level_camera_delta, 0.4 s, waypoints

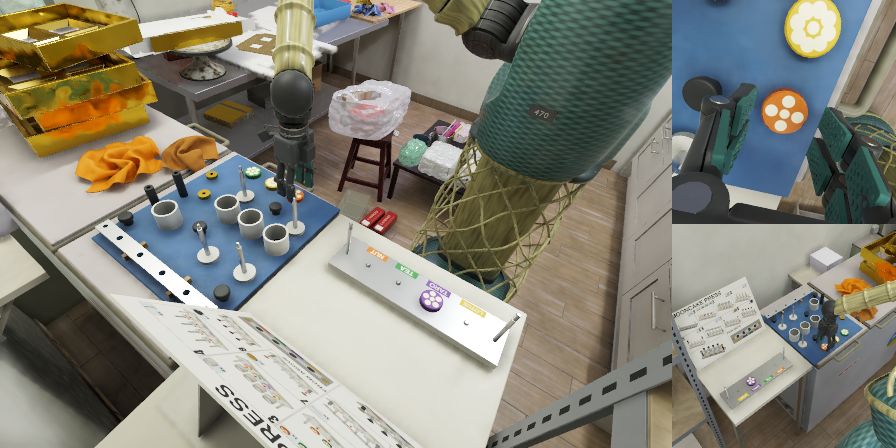R -66 516 626, 0 100 1, 57 -1 82, 56. Camera 567, 5 72 69, 100 -7 0

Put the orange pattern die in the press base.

R499521500500500500500
